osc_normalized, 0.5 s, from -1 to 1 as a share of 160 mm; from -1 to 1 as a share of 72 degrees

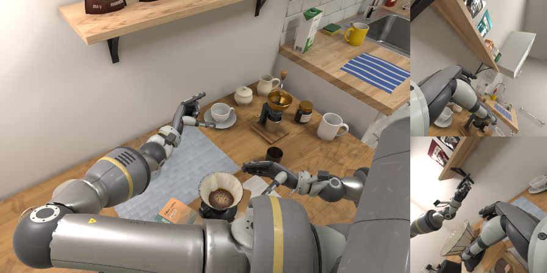R 402 180 273, -52 85 -3, 85 52 0, 81, tips 13 -10 103, 18 89 104, 3 90 105, -11 90 102, -24 88 86. L 539 331 380, 45 -89 -4, -84 -40 -37, 61, tips 13 11 103, 13 -89 104, 5 -37 63, -8 -34 56, -18 -33 50. Camera -49 266 894, 69 8 -72, 14 -99 2

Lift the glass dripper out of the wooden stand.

[-0.043, 0.084, -0.059, 0.000, 0.000, 0.000, -1.00, 0.000, 0.000, 0.000, 0.000, 0.000, 0.000, 0.000, 0.000, 0.000, 0.000, 0.000, 0.000, 0.000, 0.000, 0.000, 0.000, 0.000, 0.000, 0.000, 0.000, 0.000, -0.50, 0.000, 0.000, 0.000, 0.000, 0.000, 0.000, 0.000, 0.000, 0.000, 0.000, 0.000, 0.000, 0.000, 0.000, 0.000]
